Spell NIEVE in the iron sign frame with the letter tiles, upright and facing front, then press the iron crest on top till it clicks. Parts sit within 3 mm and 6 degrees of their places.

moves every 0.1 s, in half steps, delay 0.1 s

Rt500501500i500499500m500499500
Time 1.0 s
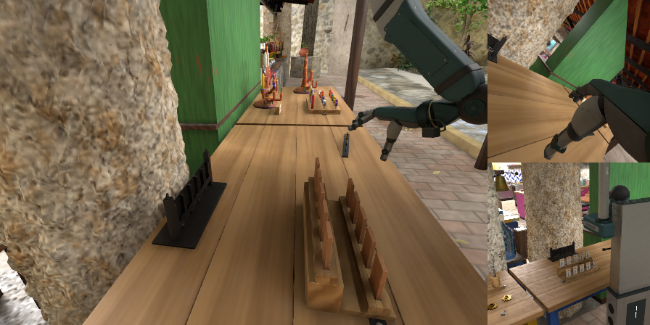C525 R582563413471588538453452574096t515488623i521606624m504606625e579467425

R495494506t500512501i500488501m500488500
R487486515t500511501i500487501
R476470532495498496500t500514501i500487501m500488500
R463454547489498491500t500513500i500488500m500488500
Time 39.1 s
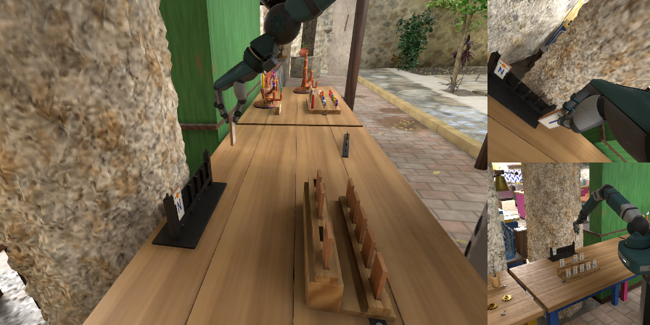C525 R486542404496599512403493523002t516536625i523551625m505554626e588446368

B565500499
R502500499500500500500 B560500500
B553500500
B545500500
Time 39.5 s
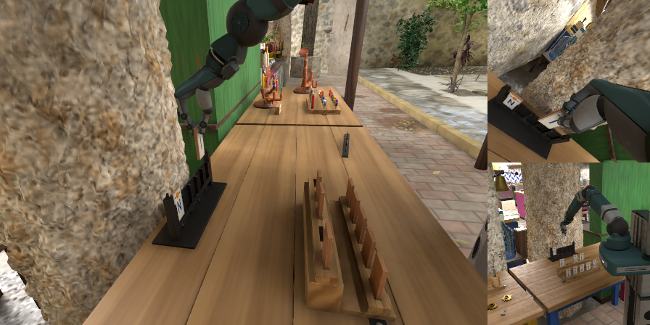C525 R469542385496599512403494523002t516536625i523551625m505554626e571446349

B535500499
B524500499
B512500500
hold
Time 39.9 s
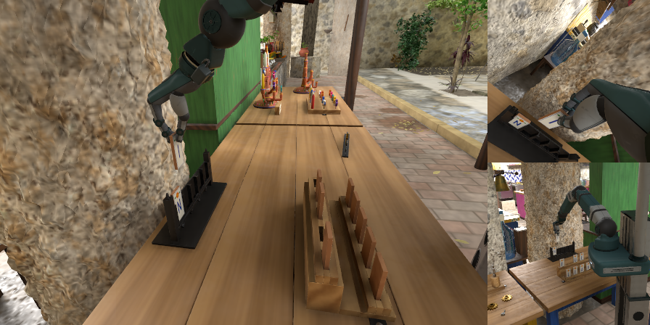C525 R462542378496599512403494524002t516536625i523551625m505554626e564446341

hold
hold
Ri496487494m500496498
hold
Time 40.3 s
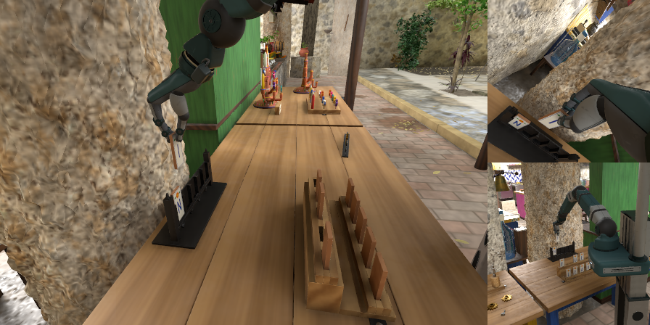C525 R462542378496599512403493524002t516536625i522552625m505554626e564446341

hold
hold
R503508501
R503518503
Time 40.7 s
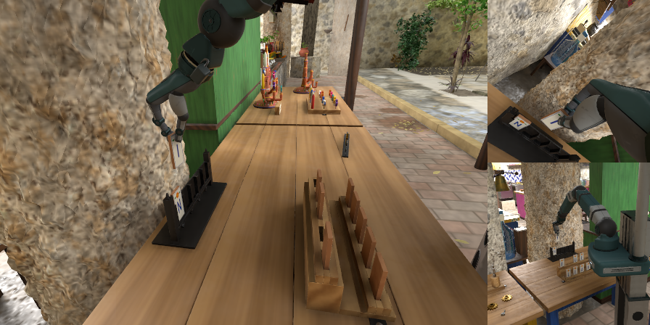C525 R462543377496599512403493523002t516536625i518552625m505553625e563446341

R506534504501502502500
R506544506499504504500
R506548504499502504500
R503542501
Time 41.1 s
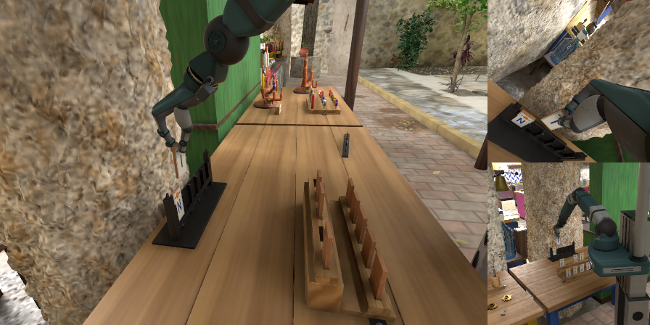C525 R463551378494599512404492525002t516536625i518552625m505553625e562450342

R500532500501500502500
R501520502
R501510502
hold
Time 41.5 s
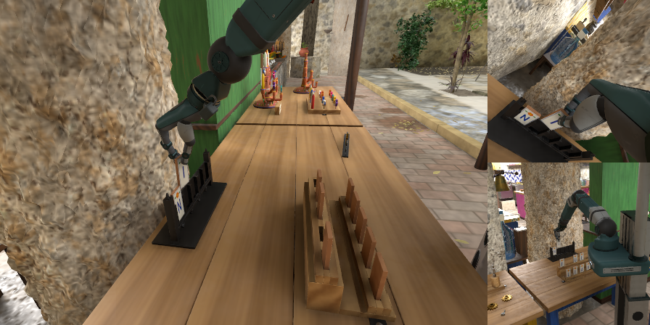C525 R463556379494599512404491525002t516536625i518552625m505553625e561453343

Rt503516495m500499499
hold
R501498497
hold
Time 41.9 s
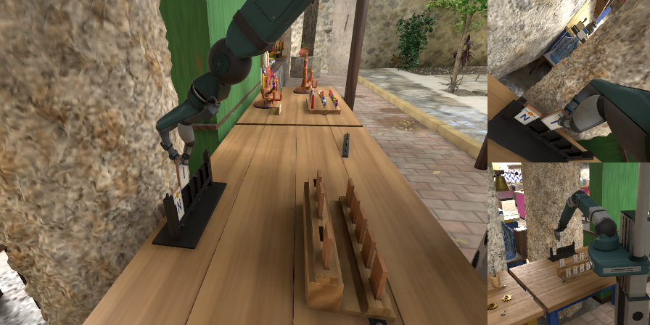C525 R463556379494599512404491525002t515536625i518552625m505553625e561453343

hold
hold
R500486500499500498500
R500470500501498496500
R496452495504492492500
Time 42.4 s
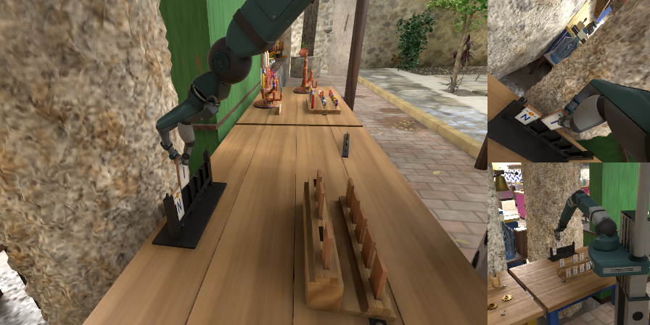C525 R463554378494599512404492525002t515536625i518552625m505553625e561452342

R495452491504488488500
R497494491503490490500
R498538494502494495500
R499550498
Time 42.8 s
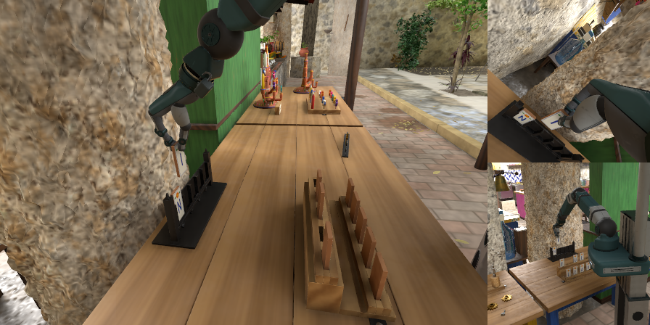C525 R463550377500599515402497518002t515536625i518552625m505553625e561452342

R500534500
R502516499t502516495
hold
R500500500
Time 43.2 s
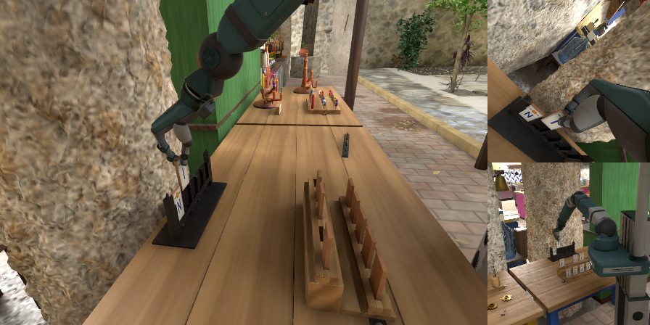C525 R463556377500599515402498518002t515536625i518552625m505554625e560455342

hold
hold
hold
R500500500498502501500
R499504503496506501500
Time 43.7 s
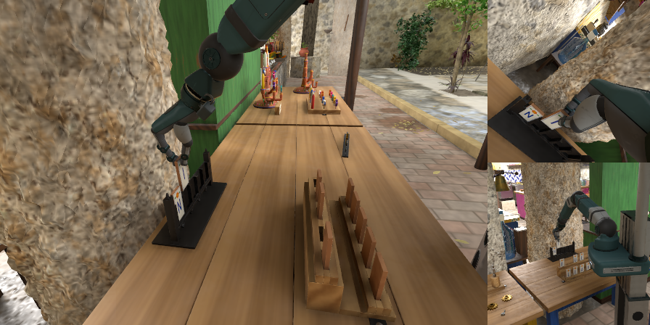C525 R463556377500599515402497518002t514536625i518552625m505554625e560455342

R499506503494506500500
R500510500
R500510500498502501500
R500510500
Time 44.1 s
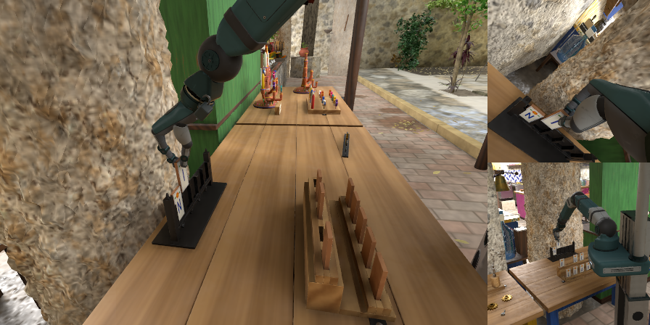C525 R462558377501599512402498521002t514536625i518552625m505554625e559456342

R501510502
R500510500
R500510500
R500510500500502500500
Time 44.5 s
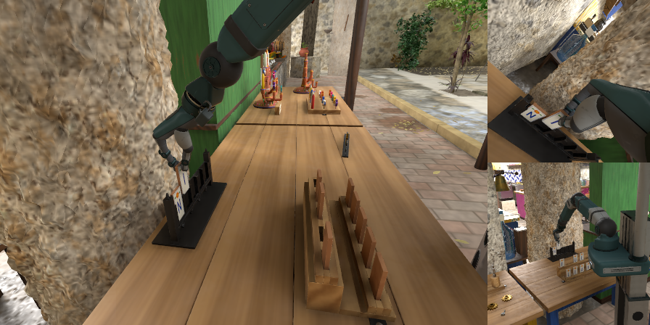C525 R462560377500599512402498522002t514536625i518552625m505554625e559458343

R501512502498502501500
R501512502498502501500
R501510502498502501500
R501510502499502503500
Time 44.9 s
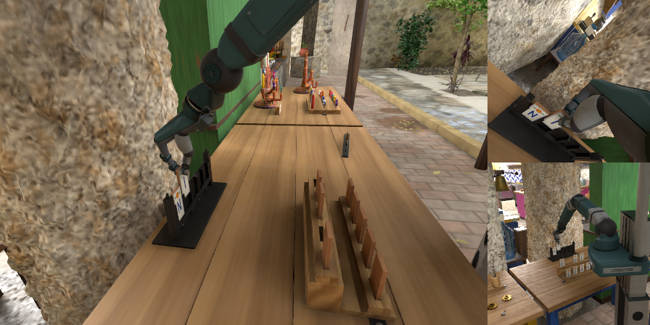C525 R462563377500599511403498523002t514536625i518552625m505554625e559460343

R501510502499502503500
R500512500498502501500
R500512500498502501500i502487494
R500510500
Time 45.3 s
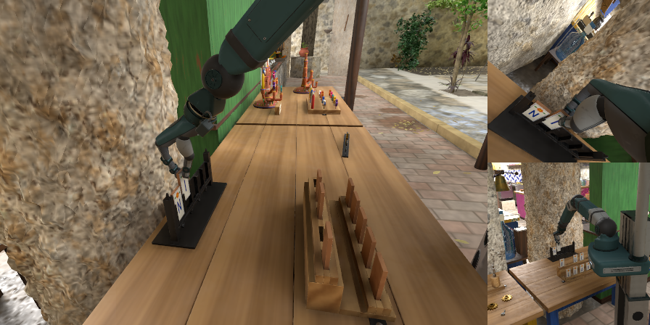C525 R462565378500600510403497525002t514536625i519552625m505554625e558461343

R500510500i501488495
R500510500i498491496
R499512498
R499512498
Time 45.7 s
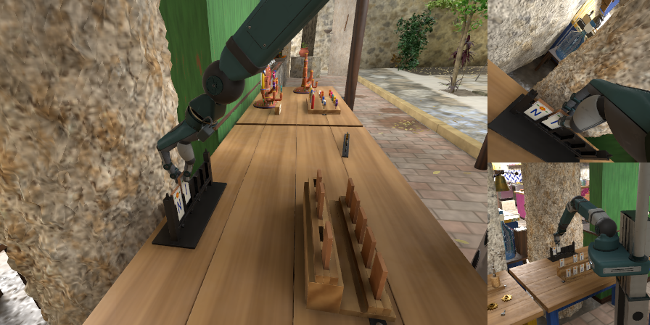C525 R463567378499600510403497525002t515536625i523552625m505554625e558463344

R499510498
R500510500
R500512500
R499512498t503515495i498489496m499497499
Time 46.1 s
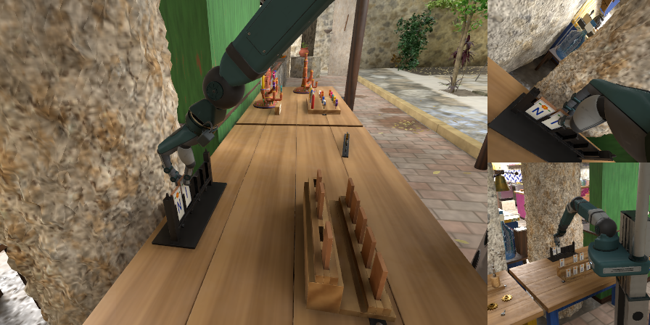C525 R463570378499600510403497525002t515536625i522552625m505555625e557465344

R499508498
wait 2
Rt503512496i499491496m500498499
R500500500t501504499i500497499m500499500
Rt500499500i500501500m500501500
R500498500t500497500i500503500m500503500
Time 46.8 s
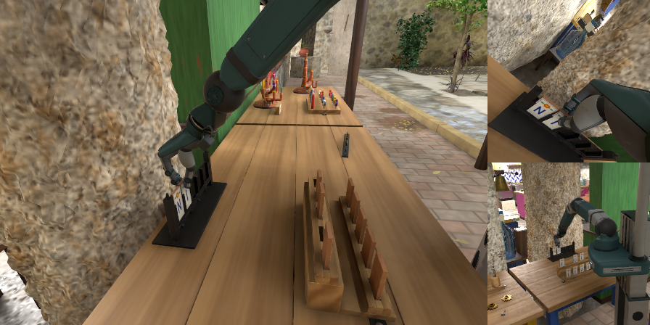C525 R462571378499600510403497525004t515535625i522553626m503555625e557465344

R500486500t500495500i500505500m500506500
R500468500t501486499i500520500m500514500
R502438499t501490499i500516499
R510418505500502500500t500494500i499510500m501508500
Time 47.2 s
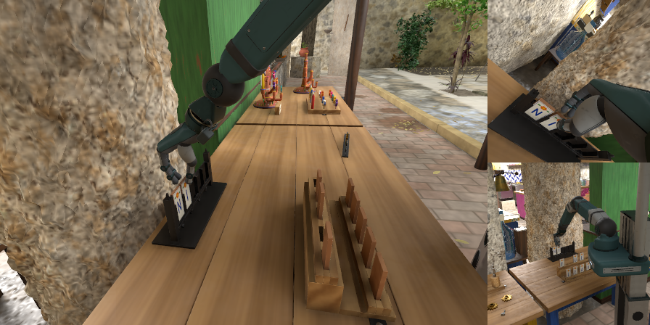C525 R463564378499600510403497525028t515524624i522568626m503567625e558460343

R541424513500504500500
R575444520499508498500t500501500
R600472524500508500500i500499500
R609494527502510499500
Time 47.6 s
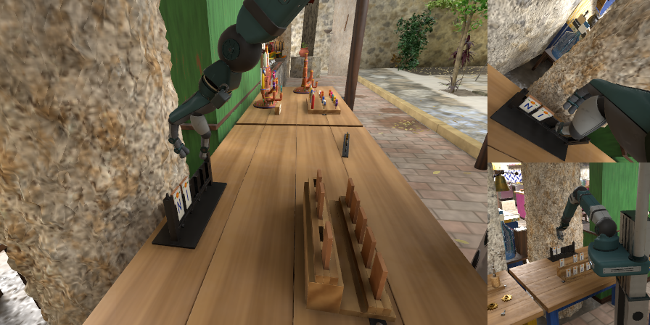C525 R476552381499599510405496530030t515524624i521569626m504569625e566443344

R614506527502510499500
R612508528502510499500
R614508529503512501500
R614506529503512501500
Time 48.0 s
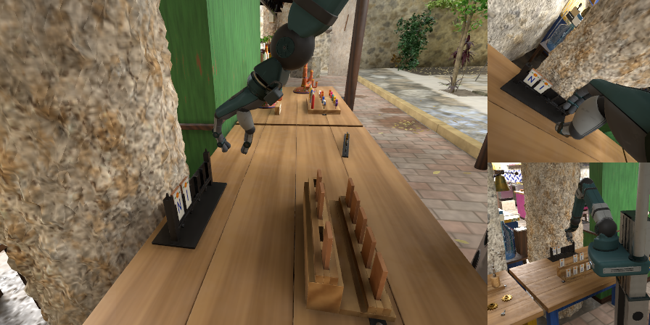C525 R499553387499599512407494537030t515524624i521569626m504569625e576433347

R614506529504512501500
R613508530504514501500
R613508532504516499500
R613506532504516499500
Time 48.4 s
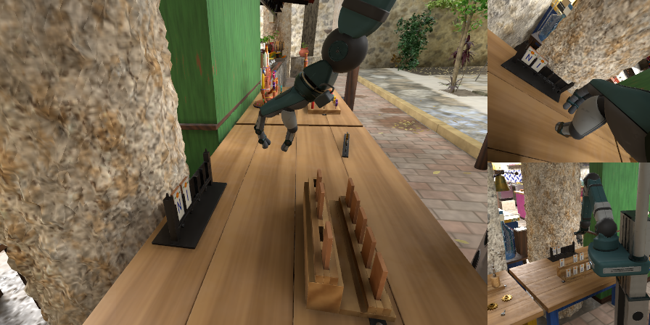C525 R523555392499599515411492546030t515524624i521569626m504569625e584426350

R611506531504518499500
R606506530502518499500
R592506527502516499500
R576504522502514499500
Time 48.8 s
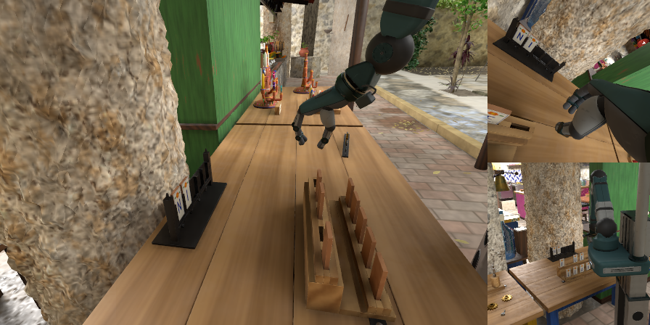C525 R544556398501599517418491556030t515524624i521569626m504569625e592423355

R553502517500510500500
R534502511499506498500
R519502506499504498500
hold
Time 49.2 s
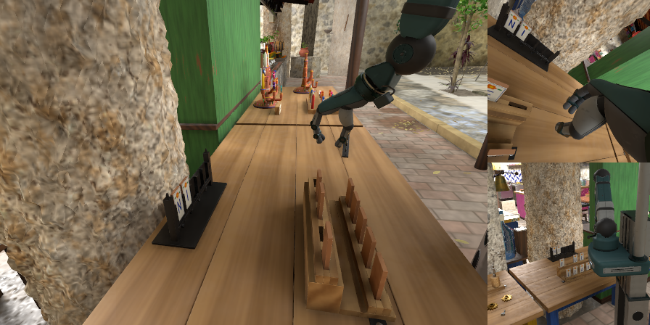C525 R552556400502599517421491561030t515524624i521569626m504569625e595422356

hold
hold
B499500503
B495500513
B490500529
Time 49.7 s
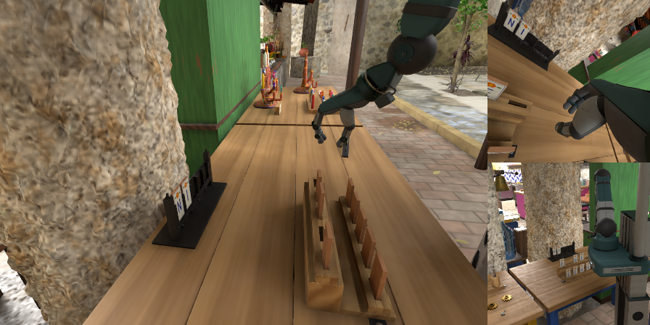C525 R552556399502599517420491560030t515524624i521569626m504569625e595422356

R500500500 B485499545
B481499558
B478499567
R500500500 B476498572
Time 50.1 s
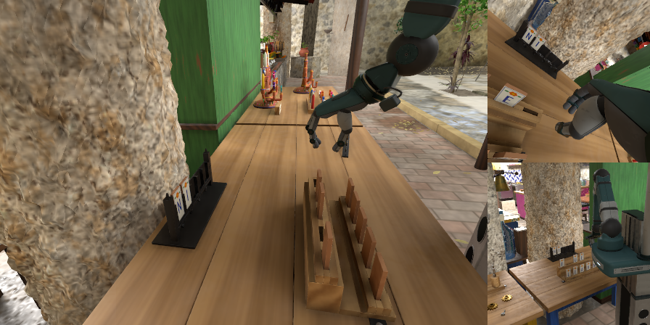C525 R546556390499599517412491547030t515524624i521569626m504569625e595422354

B475498575
B475498572
B477499566
B480499557
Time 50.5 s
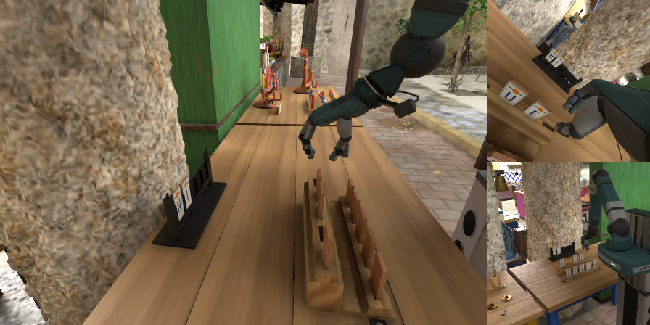C525 R540556376496599516404491527030t515524624i521569626m504569625e596422352

B485499546
B489499532
B495500516
R500500502
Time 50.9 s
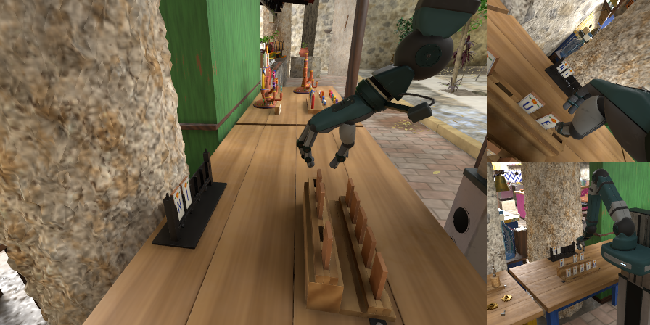C525 R539556369494599516402491517030t515524624i521569626m504569625e597422350

hold
hold
hold
R498508502t500504500i500493500m500495500
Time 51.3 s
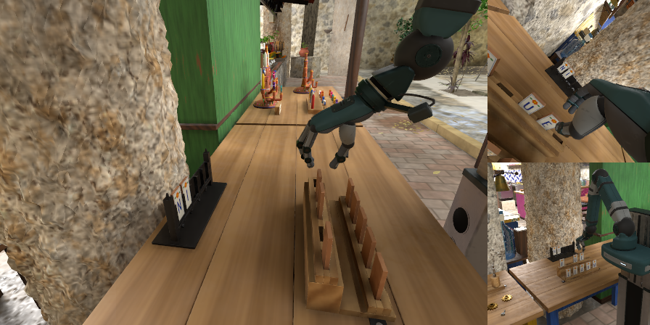C525 R539556369494599516402491518030t515524624i521569626m504569625e597422350

R496518501
R496530501502498500500t500504500i500493499m500495500
R498536502t500504500i500493499m500495500
R500530500t500504500i500494500m500495500
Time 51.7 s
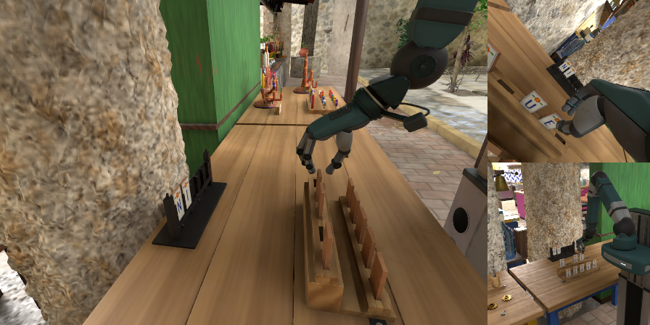C525 R538562370494598517402491517018t515529624i521561625m504563625e593427352

R500520500t500504500m500495500
R500510500t500504500i500495500m500495500
Rt500504500i500494500m500495500
Rt500504500i500494500m500494500
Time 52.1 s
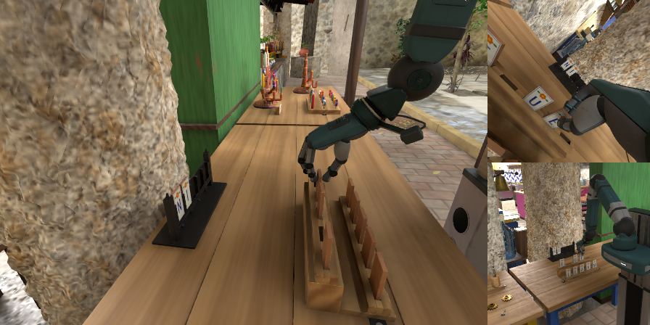C525 R538565370494598517402491517007t516533624i521555626m504557626e591429353

Rt500504500m500494500
Rt500501500m500499500
Rt500507498i500494498m500499499
Rt501513496i499490496m500498498
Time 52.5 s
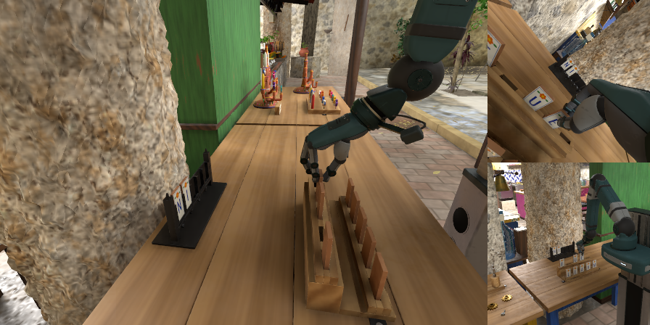C525 R538564370494598517402491517004t515534625i521552626m504554626e591429353

Rt501517494i499488495m500496497
hold
R500492498t502517494i499487495m500495498
R500480498500500502500i498487495
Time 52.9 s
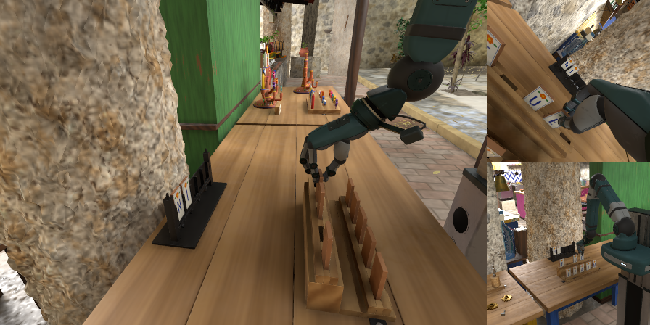C525 R538564370494598517402491517002t515536624i522552626m504554625e591429352

R500462498
R500448500
R494430501
R483420504
